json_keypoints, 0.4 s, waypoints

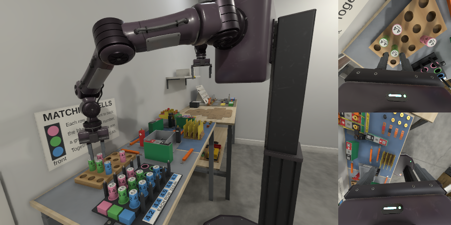R 381 -320 404, 0 0 -100, -82 -57 0, 110. L 526 418 97, 0 0 -100, -52 -86 0, 35. Base. Camera -94 710 407, 59 -78 -22, -80 -59 -5
{"right": {"points": [381.3, -319.5, 524.0, 434.0, -282.3, 403.7, 327.6, -356.9, 404.2]}, "left": {"points": [526.2, 418.1, 216.8, 511.7, 394.8, 96.8, 540.1, 441.7, 96.8]}, "base": [0.0, 0.0, 0.000]}

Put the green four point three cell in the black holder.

{"right": {"points": [381.4, -319.2, 524.0, 434.0, -282.1, 403.6, 327.6, -356.8, 404.3]}, "left": {"points": [526.8, 418.4, 175.0, 512.2, 395.1, 55.1, 540.7, 441.9, 55.0]}, "base": [0.0, -0.1, 0.000]}
